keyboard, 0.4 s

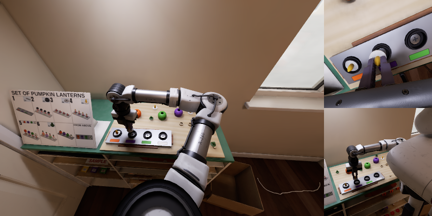R -178 479 363, 0 100 2, 97 0 -24, 12. Base. Camera 1449, 0 68 73, 100 0 0

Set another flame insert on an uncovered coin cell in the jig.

> d5 f5 s5 x6
